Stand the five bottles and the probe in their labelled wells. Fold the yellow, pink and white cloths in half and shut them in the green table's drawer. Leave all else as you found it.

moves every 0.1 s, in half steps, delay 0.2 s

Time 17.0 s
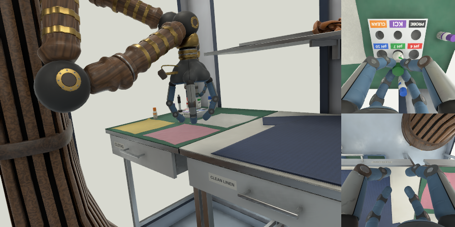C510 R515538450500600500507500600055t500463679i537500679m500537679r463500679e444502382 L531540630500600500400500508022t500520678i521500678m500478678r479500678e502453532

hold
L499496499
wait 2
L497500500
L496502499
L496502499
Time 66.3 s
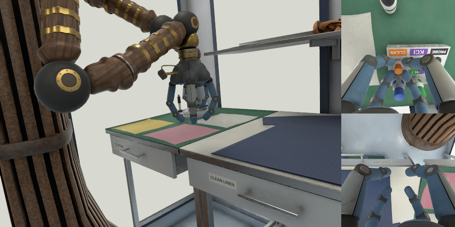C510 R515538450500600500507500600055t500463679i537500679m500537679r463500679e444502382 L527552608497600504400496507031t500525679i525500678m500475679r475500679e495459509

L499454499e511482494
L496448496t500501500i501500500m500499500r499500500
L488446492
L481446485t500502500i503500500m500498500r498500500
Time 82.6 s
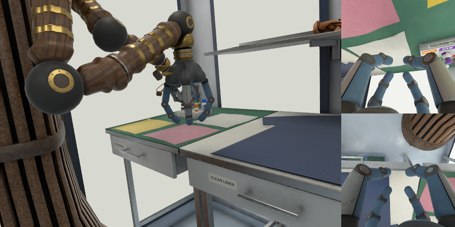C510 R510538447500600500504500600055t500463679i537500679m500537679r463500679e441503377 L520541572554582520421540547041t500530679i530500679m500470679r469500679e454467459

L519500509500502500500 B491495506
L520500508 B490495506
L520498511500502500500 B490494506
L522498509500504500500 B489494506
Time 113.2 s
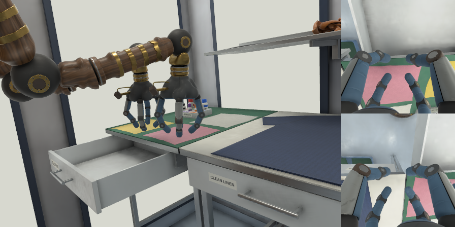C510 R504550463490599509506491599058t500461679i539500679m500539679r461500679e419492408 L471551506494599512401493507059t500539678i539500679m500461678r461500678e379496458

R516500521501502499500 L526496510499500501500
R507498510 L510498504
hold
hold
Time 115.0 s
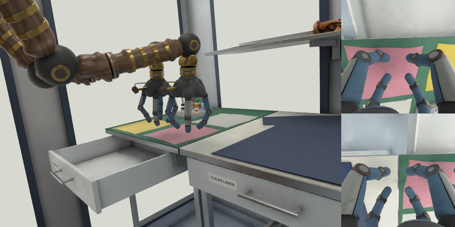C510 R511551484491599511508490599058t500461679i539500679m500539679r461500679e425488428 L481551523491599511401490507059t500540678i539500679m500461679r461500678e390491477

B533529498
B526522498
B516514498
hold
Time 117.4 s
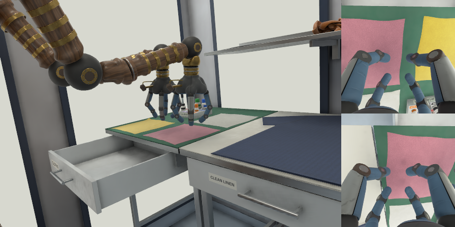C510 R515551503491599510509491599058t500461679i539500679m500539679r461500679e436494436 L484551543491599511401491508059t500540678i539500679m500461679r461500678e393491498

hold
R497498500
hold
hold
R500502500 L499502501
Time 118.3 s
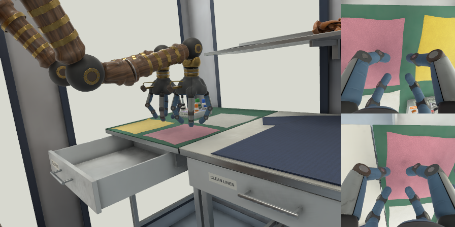C510 R515553504491599510509490599058t500461679i539500679m500539679r461500679e437495434 L485553544491599511401490508059t500540678i539500679m500461679r461500678e393491498

R499534513 L500534511
R500532511 L499532510
R499528507501500499500 L499526507
R499520501 L500520503
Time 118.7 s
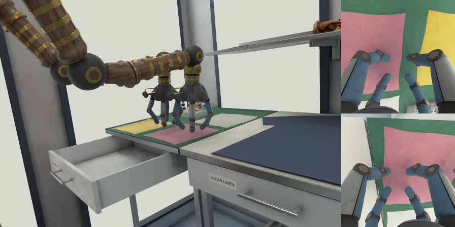C510 R515561507490599510508491599058t500461679i539500679m500539679r461500679e439494436 L485561546491599510401490508059t500540678i539500679m500461679r461500678e394490500

R499516499 L499516501
R499512499 L497512500500498500500
R499508499 L499508499
R499504499 L499504499
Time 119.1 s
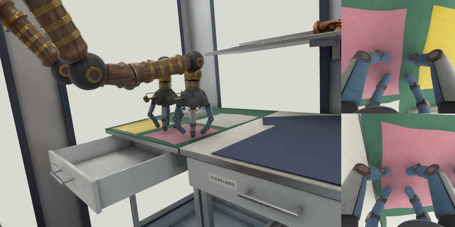C510 R515565507491599510508490599058t500461679i539500679m500539679r461500679e439494435 L485565547491599510401490507059t500540678i539500679m500461679r461500678e395489500

R497506500t500499500 L499504499t500500501
Lm500499501
Li501499501m501499501
hold
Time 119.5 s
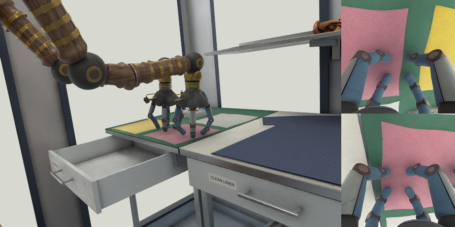C510 R515565507491599510508491599058t500461678i539500679m500539679r461500679e439494435 L485565547491599510401490507059t500540679i539501678m499462678r461500678e395489500

R499504499r499500500 Li501498501m501498501
Rt500501501i499500500m500499500r501500500 Lt500498500i499498501m501500501r502500500
Rt500502499i495500498m500495498r505500498 Lt500496498i497499499m501502499r503500499
R501504499t500507498i488500496m500488496r511500496 L499504499t500493497i492499497m501508497r509500497
R501504499t500513495i481500492m500481492r519500492 L500504497t500489496i484499494m501515494r515500494
R501502499t500518492i476500488m500476488r524500488 L500502497t500489495i483499493m500517493r516500493
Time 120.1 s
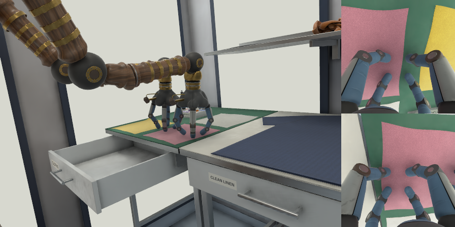C510 R515565507491599510508491599051t500463678i534500677m500534677r466500677e439494436 L485566547491599510401490507051t500536677i536501677m500465677r464500677e395489500

R501500496t500516493i479500489m500479489r521500490 L500498497t500486493i479499490m500520490r520500490
Rt500491506i513500508m500513508r486500508 L500496494t500490496i487500494m500513494r513500494
R498498496t500487508i518500511m500517511r482500511 Lt500508507i513500509m500487509r488500509
R498498496t500494504i508500506m500508506r492500506 L498498496t500510507i512500509m500488509r488500509
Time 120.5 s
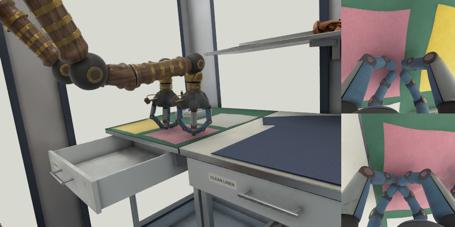C510 R516566507491599510508490599017t500479673i515500669m500515669r485500669e439494435 L486566547491599510401490507014t500520671i514500668m500486668r486500668e395489500

R501500496t500495503i506500503m500506503r494500503 L500500497t500510506i513500508m500487508r487500508
R501500496t500502500i494500498m500494498r506500498 L501500496t500500501i501500501m500498501r498500501
R501500496t500510495i483500491m500482491r517500491 L501500496t500493497i493500497m500507497r508500497
R501502496t500519490i471500483m500471483r528500484 L501500496t500487494i485499493m500515493r517500492
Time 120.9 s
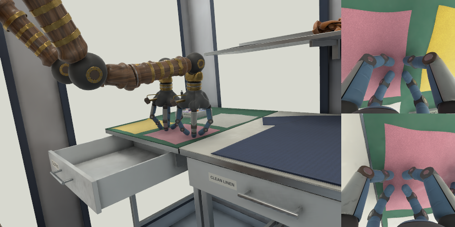C510 R516566506491599510508490599035t500472677i527500677m500527677r473500677e440494435 L486566546491599510401490507037t500530679i526501677m500474677r472500678e396489500

R501500496 Lt500483492i478499488m500523488r524500487
Rt500507497i490501495m500490495r510500495 L500498497t500489494m500517491r517500491
R500498497t500489509i514502511m500514511r486502511 L500498497t500510506i513500508m500487508r486500508
R500498497t500490508i513501510m500513510r487502510 L500498497t500508507i512499509m500489509r488499509
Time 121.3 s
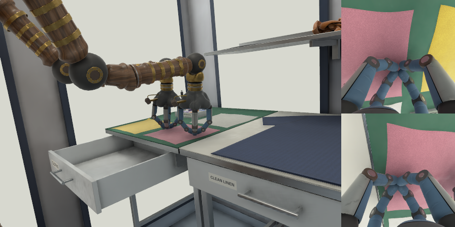C510 R517566505491599511508490599004t500486670i509499668m500510669r490498668e440494434 L487566545491599510401490507005t500514671i510501669m500490670r490501669e396489500

R500498497t500494506i510501508m500510508r490501508 L500498497t500506506i510499508r490499508
R501500496t500498501i499500500m500499500r501500500 L501498496t500498502i501500503m500500503r499500503
Rt500508496i484500491m500483491r515500492 L501500496t500499500i501500501m500499501r501500500
R501502496t500516491i473500483m500472483r526500484 L501502496t500492496i492500496m501508496r511500494
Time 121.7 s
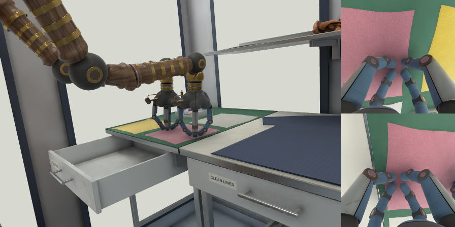C510 R517566505491599511508490599021t500480677i521500678m500521679r480500677e440494435 L487566545491599510401490507022t500523679i519500678m499481677r478500679e396488499

R501500496t500517490i474500483m500474482r525500483 L501502496t500486493i483499491m501517491r519500490
R501498496t500510494i484501490m500483489r516501490 Lt500487493i483499490m501517490r518500490
Rt500492505i510501507m500509506r490501507 L500498497t500488492i482499488m500518488r518500488
R498498496t500495505i507501507m500506506r493501507 L500498497t500506504i508499505m500493505r492499505
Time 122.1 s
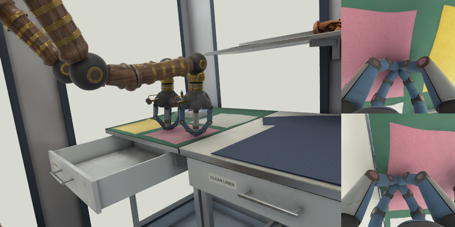C510 R518566505491599511508490599002t500487673i509499672m500509673r491499672e440494434 L488566544491599510401490507003t500513674i510501673m500490674r490501673e397488499

Rt500497504m500504505r495501505 L500498497t500504505i506499506m500495506r494499506
R501500496t500500503i499501502m500499502r501500502 L500498497i504499505
Rt500502502i496500501m500496501r502500502 Lt500498501i500500502m500500502r501500502
Rt500502501i496500500r502500501 Lt500495500i499500501m500501501r504500500
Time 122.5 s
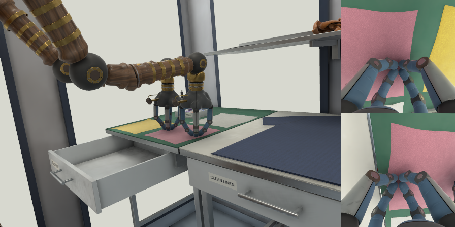C510 R518566504491599511508490599010t500485677i516500679m500515679r486500678e440494434 L488566544491599510401490507009t500517679i513500677m500488677r484500678e397488499

Rt500504499i492500496m500492496r506500497 L500502497t500492496i492499495m500509495r511500494
R500504497t500512493i481500488m500480488r518500489 Lt500485491i480499487m500521487r523500486
Rt500515491i477500485m500476484r522500486 Lt500483489i476499484m500524484r526500483
Rt500511493i482500488m500481488r517500489 Lt500486492i479500487m500521487r522499486
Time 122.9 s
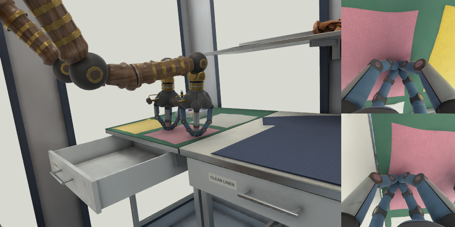C510 R518566504491599510508490599002t500489677i511500678m500511678r490500677e440494434 L488566543491599510401490507001t500511677i510500676m500491676r489501677e397488499

Rt500516490i474500482m500473481r525500483 Lt500502502i503499503m500497503r499499502
Rt500519488i470500479m500470478r529500480 Lt500499502i500499503m500500503r502499502
Rt500519487i470500478m500469477r529500479 Lt500497501i499499502m500502502
Lt500494500i496499501m500504501r507499500
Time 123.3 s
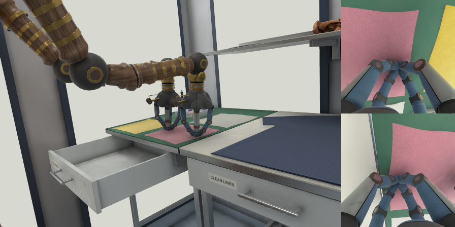C510 R518566504491599510508490599000t500490677i510500677m500510678r491500677e440494434 L488566543491599510401490507003t500513679i511501678m500490678r487501680e397488499

Lt500492499i495499500m500506502r509499501
Lt500490499i493499502m500507501r511499499
Lt500489498i491498500m500506499
Lt500485494i486498493m501513494r518498492
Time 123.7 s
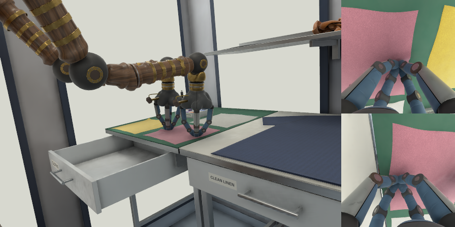C510 R518566504491599510508490599000t500490677i510500677m500510678r491500677e440494434 L489565543491599510401490507001t500513683i511502682m499492683r487502685e397488499

Lt500475486i473498483m501529484r533499482
Lt500466480i461498473m501541473r545498471
Lt500465478i458498470m501543470r547498468
Lr546498469
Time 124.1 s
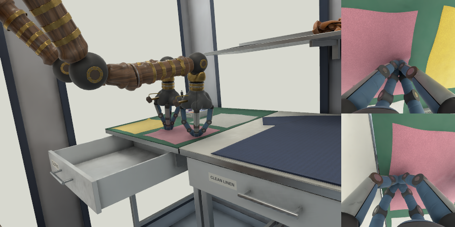C510 R518566504491599510508490599000t500490677i510500677m500510678r491500677e441494434 L489565543491599510401490507000t500511684i509502683m500493683r490502684e398488499

hold
Lt500466479
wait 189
R497498500 L497510500
R497496500 L497508500
R500492500 L497502500
R500486500 L496496499
R499482499t500501502i498500502m500497501r502500502 L496490499
R496482499 L497484500
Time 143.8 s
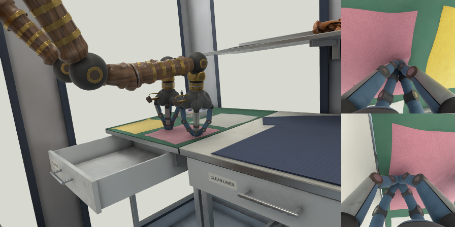C510 R518565504491599511508490599000t500490677i510500677m500510678r491500677e440494434 L489565543491599510401490507000t500510684i509501683m500493683r490502684e397488499

R496482499t500503501i496500500m500495500r504500501 L497480500
R497482500t500505498i494500497m500493497r506500497 L499480499
R499484499t500506497i490500495m500490495r509500495 L499484499t500493496i495499497m500504498r507499497
Rt500507496r509500495 Lt500496495i497500496m499501496r503499495
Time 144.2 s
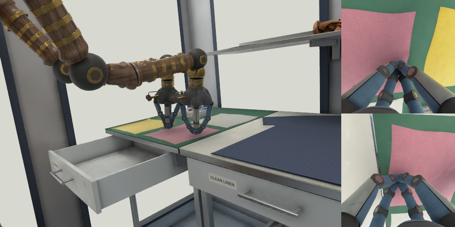C510 R518561504491599511508490599004t500488681i512500681m500512681r489500681e440494434 L488561544491599510401490507000t500510684i509501683m500493683r490501684e397488499

Rt500506497 Lt500497495i497501496m499502496r503500495
R499498499m500490495
Lt500494496i494501496m499505496r507501495
Rm500491495r508501496 Lt500492496i492501495m499508495r510501495
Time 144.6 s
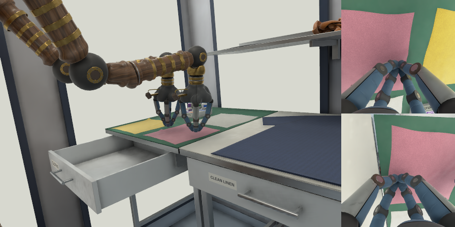C510 R518560504491599511508490599003t500488680i511500681m500511681r489500680e440494434 L488560543491599510401490507003t500512681i511501682m499490682r487501682e397488499

Lr510500495
Rt500505497m501491495 Lm500508495
R497498500i492500496r508500496 L497498500i493500496r509501495
Lt500494496
Rt500505497i492500495 Lr509501495
Rm500492495r507500496 Lm500507496
Lm499507496
R497500500t500504497i494500496m500494496r505500496 Lt500496497i495500497m499505496r506500496
R496500502t500502498i497500497m501497497r502500497 L497498500t500499498i499500498m499502498r503500497
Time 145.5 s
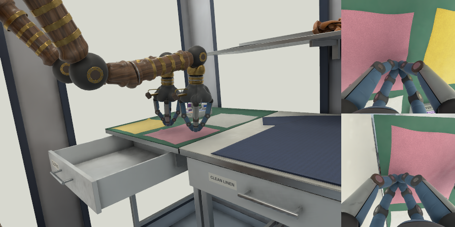C510 R518560504491599511508490599003t500488680i511499680m500511681r490500680e440494434 L488560544491599510401490507002t500511680i511500680m499490680r488501681e397488499

R494498503t500496499i505500499m501505499r494500499 L496498502t500506499i507500499m499494499r495500498
R494498503t500499499i502500499m501502499r497500499 L494498503t500502499i504500499m499497499r498500498
Rt500494500i506500500m501507499r493500500 L494500503t500507499i508500500m499493499r494500499
R496500502t500497500i503500500m500503500r497500500 L494500503t500503500i504500500m500496500r496500500
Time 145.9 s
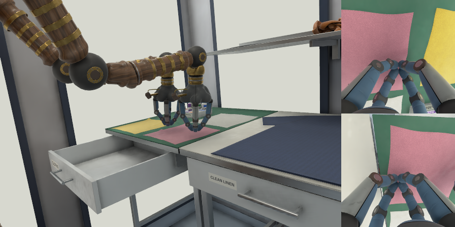C510 R518560504491599511508490599008t500486679i514499679m501514679r486500679e440494434 L488560544491599510401490507009t500515679i515500679m498486679r486501679e397488499

R494500503t500494500i507500500m500507500r493500500 Lt500506500i507500500m501493500r493500500
R494498503499500499500t500498500i503500500m499503500r497500500 L496498502499500499500i504500500r496499500
R494498503t500494500i506500500m499506500r494500500 L494498503t500505500i505500500m501494500r494499500
R494498503t500498500i503500500m499503500r498500500 L494498503r497499500
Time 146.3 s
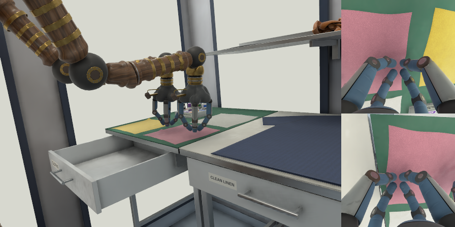C510 R517560505491599510508491599019t500480679i519499679m501519679r480500678e440494435 L487560545491599510401490507021t500521678i521500679m499480678r480501678e396489499

R494498503t500495500i506501500m499506500r495500500 L496500502t500504500i505500500m501495500r495500500
R494498503t500498500i502501500m500502500r498500500 L496500502i503500500
R496500502t500494500i506500500m500506500r494500500 L494500503t500505500i505500500m500495500r495500500
R496500502t500498500i502500500m500502500r497500500 L494498503t500502500i502500500m500497500r497500500
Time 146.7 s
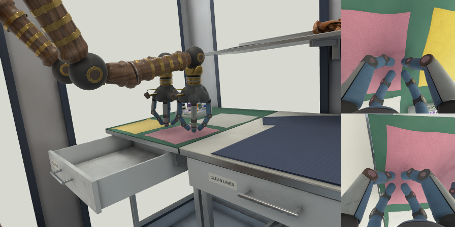C510 R516560506492599510508491599029t500476679i524500679m500524679r476500678e439494435 L487560546491599509401491507031t500526678i526500679m500475678r475500678e396489500

R494498503t500494500i506500500m500506500r493500500 L496498502t500505501i505500501m500495501r495500501
R494498503t500498500i503500500m500502500r497500500 L496498502t500502501i503500501m500497501r497500501
R496500502t500494500i507500500m500507500r494500500 L493500502t500505500i506500500m500495500r495500500
R496500502t500498500i503500500m500503500r498500500 Lt500501500i501500500m500499500r499500500
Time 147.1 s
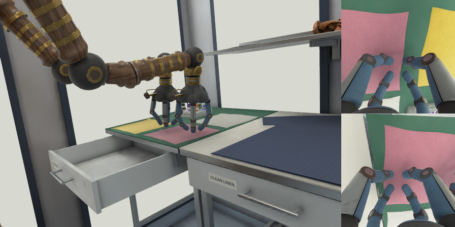C510 R516560507492599510508491599039t500470679i529500679m500529678r471500678e439494435 L486560546491599509401491507041t500530679i530500679m500470679r470500679e395489500

R494498503499500499500t500494500i507500500m500507500r494500500 L496498502t500506500i506500500m500494500r494500500
R494498503t500498500i502500500m500502500r497500500 L496498504499500499500t500502500i502500500m500498500r498500500
R496498502t500494500i506500500m500506500r493500500 Lt500506500i507500500m500493500r493500500
R496500502t500498500i502500500m500502500r497500500 L494500503t500501500i501500500m500498500r499500500
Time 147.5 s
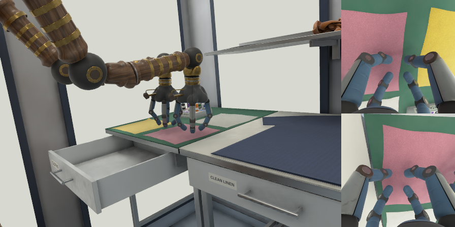C510 R515560508492599509508492599050t500465679i535500678m500535678r466500678e439494435 L486560547492599509401491507050t500535679i535500679m500466679r466500679e395489500

R494500503t500494500i507500500m500507500r493500500 Lt500506500i506500500m500494500r494500500
R494498503t500498500i503500500m500503500r498500500 L496498502t500501500i501500500m500499500r498500500
R496498504t500493500i507500500m500507500r494500500 L496498502t500506500i507500500m500494500r493500500
Rt500498500i502500500m500502500r498500500 L494498503t500501500i502500500m500498500r498500500
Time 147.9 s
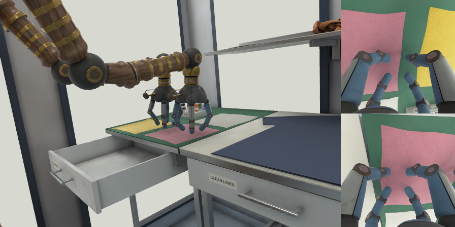C510 R514561508492599509508492599060t500460679i540500678m500540678r460500678e439494436 L485561548492599509401491507059t500540679i539500679m500461679r461500679e394490500

R496498502t500494500i506500500m500507500r493500500 L494498503t500506500i506500500m500493500r494500500
R494498503t500498500i502500500m500503500r497500500 L494498503t500501500i501500500m500498500r499500500
Rt500494500i507500500m500507500r493500500 Lt500506500i506500500m500494500r494500500
R496498502t500498500i503500500m500502500r498500500 L496498502t500501500i502500500m500499500r499500500
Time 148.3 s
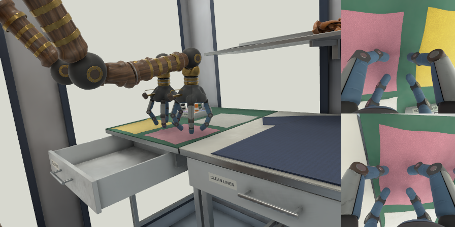C510 R514561509492599509508492599071t500455679i545500679m500546678r455500678e439494436 L484561548492599509401491507069t500544679i544500679m500456679r456500679e394490501

R494498503499500499500t500493500i507500500m500506500r494500500 L496500502500500497500t500506500i506500500m500494500r494500500
R494500503t500498500i502500500m500502500r498500500 L494500503t500501500i501500500m500499500r499500500
R494500503t500494500i506500500m500507500r493500500 L494498503t500506500i506500500m500494500r494500500
R494498503t500498500i502500500m500502500r498500500 L497498503t500501500i501500500m500499500r499500500
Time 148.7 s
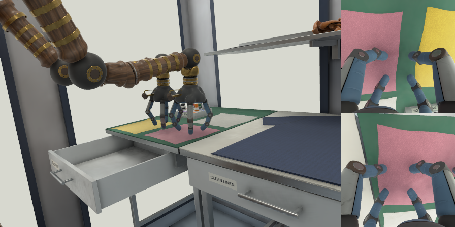C510 R513561510493599508508492599082t500449679i551500679m500551679r450500678e438494436 L484561549493599509401492507077t500549679i548500679m500452679r452500679e393490501

Rt500493500i507500500m500507500r493500500 L496498502t500506500i506500500m500494500r494500500
R496498502t500498500i502500500m500502500r498500500 L496498502t500501500i501500500m500499500r499500500
R494498503t500494500i507500500m500507500r493500500 L496500502t500506500i506500500m500494500r494500500
R496498504t500498500i502500500m500502500r498500500 L496500502t500501500i501500500m500499500r499500500
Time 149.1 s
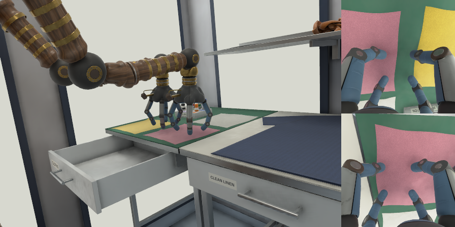C510 R513561511493599508508492599093t500443679i556500679m500556679r444500678e438494437 L483561550493599509401492507086t500553679i552500679m500447679r448500679e392491501

R497498503t500494500i507500500m500507500r493500500 L496498502t500506500i506500500m500494500r494500500
R496500502t500498500i502500500m500502500r498500500 L496498502t500501500i501500500m500499500r499500500
R494500503t500494500i507500500m500507500r493500500 L494498503t500505500i506500500m500494500r494500500
R494498503t500498500i502500500m500502500r498500500 Lt500500499i501500500m500499500r499500500
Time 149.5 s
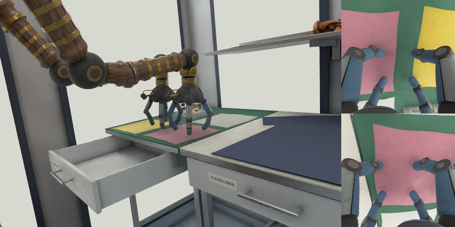C510 R512561512493599508508492599103t500439679i561500679m500561679r439500678e438493437 L483561551493599509401492507095t500558679i557500679m500443679r443500679e392491501

R496498502499500499500t500494500i507500500m500506500r493500500 L496500502499500499500t500506500i506500500m500494500r494500500
R496500502t500498500i502500500m500502500r498500500 L496500502t500501500i501500500m500499500r499500500
R496502502t500495500i505500500m500505500r495500500 L496502502t500506500i506500500m500494500r493500500
R497506500 L497506500t500508500i509500500m500491500r491500500
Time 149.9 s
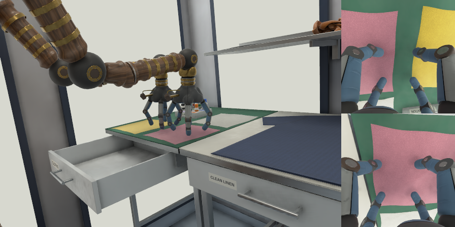C510 R511561513493599508508493599113t500434679i566500679m500566679r434500678e438493437 L482561551493599508400493507103t500562679i561500679m500439679r439500679e392491501

R499508499 L497508500
R499510499 L497510500
R499510499 L499510499
R499508499 L499508499
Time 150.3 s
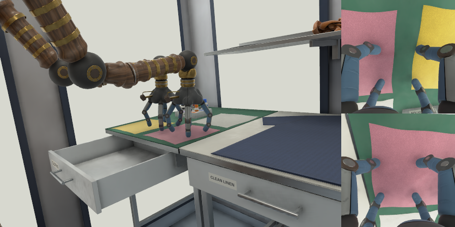C510 R511563513493599508508493599119t500431679i569500679m500569679r431500678e438493437 L482563552493599508400493507118t500569679i569500679m500431679r431500679e392491501

R499506499 L499504499
L499502499
hold
L497502500i501500500
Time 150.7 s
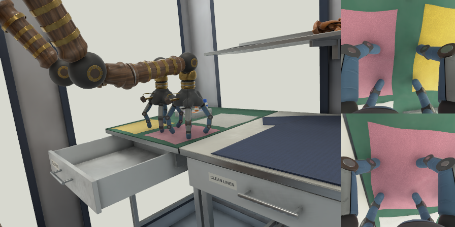C510 R511565513493599508508493599119t500431679i569500679m500569679r431500678e438493437 L482565551493599508400493507119t500569679i569500679m499431679r431500679e392491501

Rr499500501 Lm501499500
hold
Rt500502500i499500500m500499500r501500501 Lt500499500i499500500m500501500r501500500
R499502499t500503500i496500500m500496500r504500500 L499502499t500497500i495500500m500505500r505500500
R500502497t500507499i490500499m500490499r510500499 L500502497t500493499i490500499m500510499r510500499
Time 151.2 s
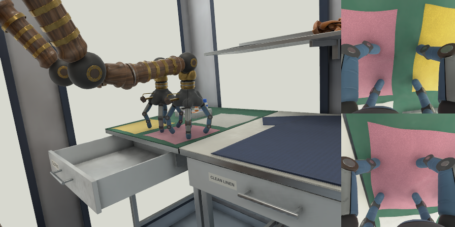C510 R511565513494600508508493599119t500431679i569500679m500569679r431500679e438493437 L482565552494600507400493507119t500569679i569500679m500431679r431500679e392491502

R500502494t500512499i483500498m500483498r518500498 L501502496t500488498i482500497m500518497r517500497
Rt500515497i479500496m500479496r523500496 Lt500486497i478499496m500519496r519500496
R500500497t500512498i485500497m500485497r517500497 L500500497t500502501i503499501m500496501r495500501
R500498497t500508499i493500499m500493499r508500499 L498498496t500504502i508500503m500492503r492500503
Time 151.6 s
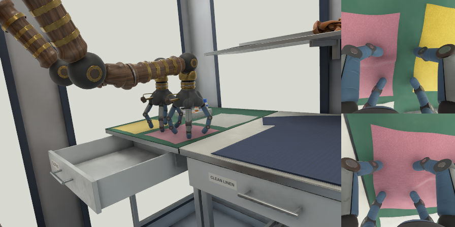C510 R512565512493600507508493599090t500443677i552500677m500552677r447500677e438494437 L482565551493600508400493507090t500557677i553500676m500447676r447500677e392491501

R501498496t500501501i501500501m500501501r499500501 L500498494t500506501m500490502r490500502
Rt500497502i506500503m500506503r494500503 L500500494t500499500i504500501m500497501r499500500
R500498497t500491502i513500503m500513503r487500503 L501500496i504500501m500498501
R501498496t500496501i507500502m500507502r493500502 L501502496t500499500i502500501m501500501r502500500
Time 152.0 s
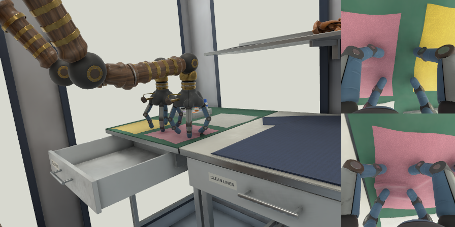C510 R512565512493599508508493599080t500449677i548500677m500548677r452500677e438493437 L483565551494599508400493507101t500561678i558500678m500441678r439500679e392491501

Rt500495501i506500501m500506501r493500501 L500502494t500499500i498499500m501501500r502500500
R501500496t500500501i500500501m500500501r497500501 L501502493t500495499i492499499m501507499r508500499
R501500496 Lt500488497i483499496m501516496r517500496
R501500496i498500500r500500501 L501500496t500484496i478499494m501522494r522500494
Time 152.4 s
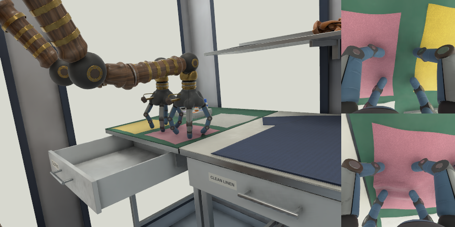C510 R512565511493599508508493599093t500444679i557500679m500557679r446500678e439493437 L483565550494600508400493507095t500558678i555501678m499443678r443500679e392491501

R503502494t500502500i496500499m500496499r503500500 L501498496t500485497i479500494m500521494r521500494
Rt500508498i488500497m500488497r511499498 L501498496t500505503i510500504m500492504r492500504
R501502496t500514496i480500494m500479494r519499494 L501498496t500508504i516500506m500486506r486500506
R501500496t500518495i477500493m500476493r523499493 L501498496t500506503i514500505m500487505r488500505
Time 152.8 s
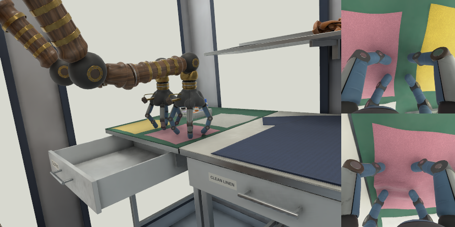C510 R513565511493599507508493599084t500447678i551500678m500551678r449501678e439494436 L484566550493599508400493507062t500544676i536500674m500463674r462500674e393490501

R501498496t500513497i483500495r517500495 Lr497500501
Rt500505500i494500500m500494500r506500500 L501500496i501500501m500498501r502500500
R500498497t500500502i502500503m500502503r498500503 Lt500499499i499500500m500501500r503500499
R501498496i504500504m500505504r496500504 L501500496t500495499i494499499m500506499r508500498
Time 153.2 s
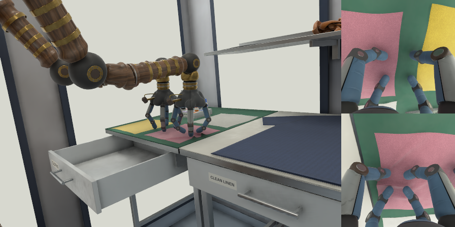C510 R513565510493599508508493599045t500465674i529500672m500529672r471500672e439494436 L484565549493599508400493507077t500550679i547501678m500453678r451500679e393490501

R501500496t500498502i505500503m500505503r495500503 L501500496t500490497i487499496m500514496r515500495
R501500496t500495502i508500503m500509503r491500503 Lt500484495i478499492m500522492r523500492
Rt500492502i511500503m500511503r488500503 L500498497t500486496i481500493m500519493r519500493
Rt500492502i510500502m500510502r490500502 L497498497t500507504i512500505m500487505r488500505
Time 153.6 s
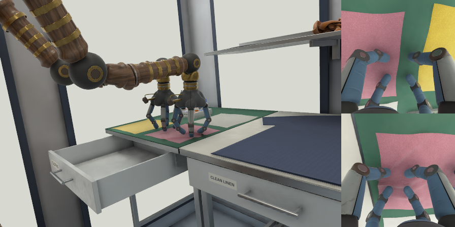C510 R514566510493599508508493599054t500462677i536500677m500536677r465500677e439494436 L485566549493599508400493507053t500539675i534500674m500467674r466500674e393490501

Rt500493502r493500501 Lt500512505
Rt500494501r495500501 Li517500506
Rt500495501r495500501
Rt500495501 Li505500501m500496501
